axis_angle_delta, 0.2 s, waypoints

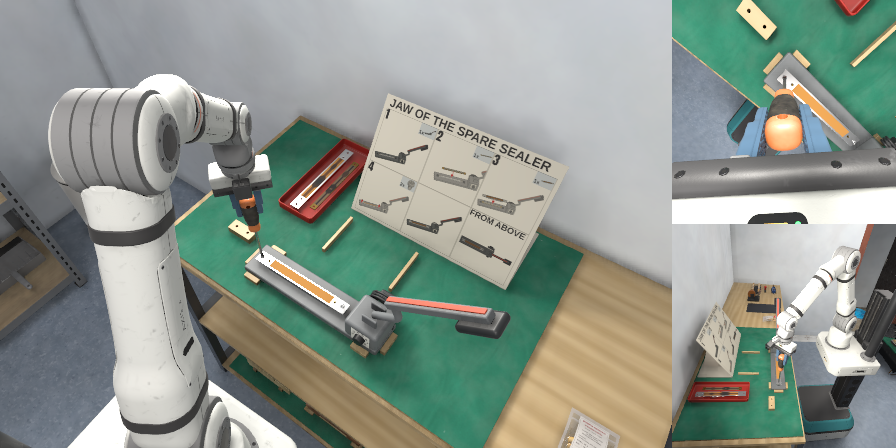R 468 238 216, 1 1 -100, 71 -71 0, 31. Base. Camera 31 -288 978, 51 36 -78, 55 -84 -3

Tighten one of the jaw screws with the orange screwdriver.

position: 0.0 -0.6 1.4; rotation: -0.02 0.01 1.00 6.2; gripper: 2.2
